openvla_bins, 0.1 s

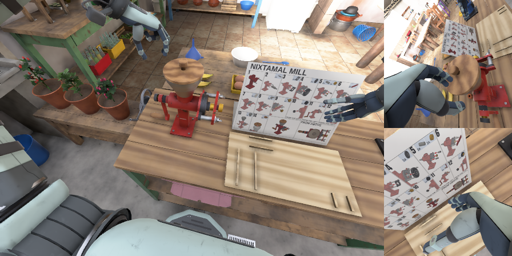R 437 -63 486, -75 10 65, 64 32 70, 81, tips 13 -10 103, 18 90 104, 3 90 105, -10 90 102. L -106 -210 424, 3 57 82, -92 33 -20, 44, tips 13 -11 104, 20 -68 106, 5 -67 105, -8 -34 55. Base. Camera 606, 0 -57 -82

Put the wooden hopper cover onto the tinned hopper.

128 128 128 128 128 128 255 128 128 128 128 128 128 128 128 128 128 128 128 115 131 126 128 128 128 139 128 128 128 128 128 128 128 128 128 128 128 128 128 128 128
